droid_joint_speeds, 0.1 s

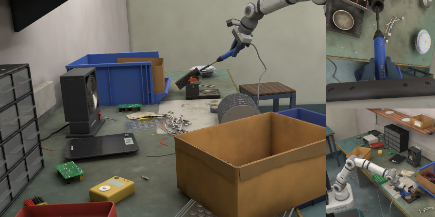R joints 39 27 80 8 41 -81, 617 -424 947, 47 -27 -84, 48 -72 50, 23. Torso joints 296. Camera 250 1390 1201, 36 -89 -27, -93 -36 -5

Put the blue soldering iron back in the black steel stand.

[-0.16, 0.24, -0.22, -0.13, -0.04, 0.24, 1.00, 0.000]
